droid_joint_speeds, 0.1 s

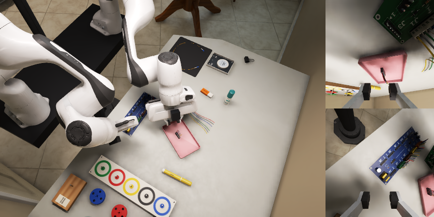R joints -6 3 4 136 38 50 16, 542 -311 80, -3 47 -88, 70 64 32, 34. L joints 34 55 7 64 -4 37 -10, 722 -170 64, 29 -30 -91, 75 66 2, 31. Camera 827 -552 859, -19 45 -87, 90 44 4

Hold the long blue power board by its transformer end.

[0.13, -0.04, 0.10, 0.13, -0.37, -0.50, -0.11, 0.57, -0.29, -0.39, 0.32, 0.67, 0.06, -0.10, -0.71, 0.62]
